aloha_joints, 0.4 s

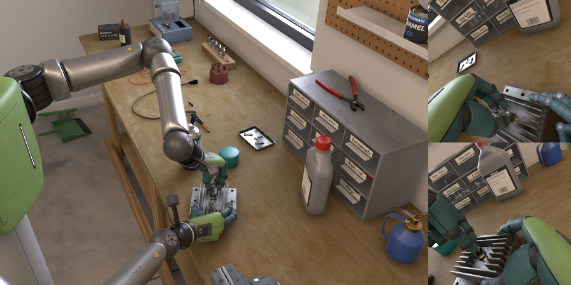R joints 57 20 -86 89 9 -16 128, 539 171 35, -11 91 -40, 99 12 1, 79, tips 16 2 125, 24 96 126, 7 96 125, -10 43 56, -22 42 51. L joints 96 38 -110 109 59 -95 127, 536 213 72, 0 0 -100, -58 -81 0, 7, tips 16 -36 125, 23 -59 125, 6 -55 126, -10 -40 66, -21 -39 60. Camera 682 -644 887, -13 79 -60, 99 16 -1
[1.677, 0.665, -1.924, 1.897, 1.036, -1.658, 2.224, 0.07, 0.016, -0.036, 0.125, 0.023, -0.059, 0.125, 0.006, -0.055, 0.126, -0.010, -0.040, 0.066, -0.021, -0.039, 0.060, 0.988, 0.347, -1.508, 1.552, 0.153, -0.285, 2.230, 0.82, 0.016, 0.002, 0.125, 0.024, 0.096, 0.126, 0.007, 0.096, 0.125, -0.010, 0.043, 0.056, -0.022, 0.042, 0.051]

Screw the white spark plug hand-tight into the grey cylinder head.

[1.724, 0.922, -1.987, 2.045, 0.851, -1.101, 1.450, 0.04, 0.015, -0.036, 0.124, 0.023, -0.053, 0.125, 0.007, -0.054, 0.125, -0.010, -0.040, 0.066, -0.021, -0.039, 0.060, 0.990, 0.347, -1.510, 1.552, 0.155, -0.286, 2.231, 0.67, 0.016, 0.013, 0.125, 0.024, 0.090, 0.126, 0.006, 0.090, 0.126, -0.011, 0.043, 0.056, -0.022, 0.042, 0.051]
